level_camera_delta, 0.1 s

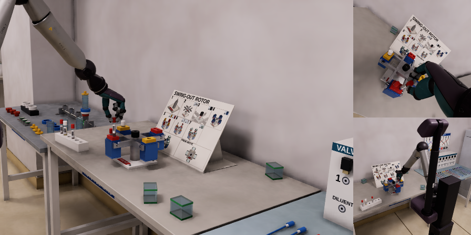R -236 383 1567, 3 100 4, 81 -5 58, 9, tips 15 35 124, 23 60 126, 7 58 125, -10 42 57, -22 42 52. Base. Camera 589, 1 23 97, 100 -3 0

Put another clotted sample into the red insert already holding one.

R499540500500500500491t500506498i499496499m500497499r500499501l501499501 B500500500
